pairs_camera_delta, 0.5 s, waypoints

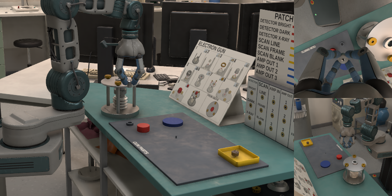R -65 -68 1740, -2 96 29, 69 -20 70, 25, tips 0 -22 156, 22 0 156, 0 22 156, -22 0 156. Base. Camera 625, 2 -96 -29

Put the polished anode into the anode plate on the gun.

position x=-33 y=-46 z=+114 rotation rx=+0.5 ry=-15.7 rz=-4.6 grip=-15 thumb thumb_x=+0 thumb_y=+12 thumb_z=-6 index index_x=-19 index_y=+0 index_z=-10 middle middle_x=+0 middle_y=-20 middle_z=-10 ring ring_x=+17 ring_y=+0 ring_z=-8 | base forward=+0 left=+0 turn_left=+0.0
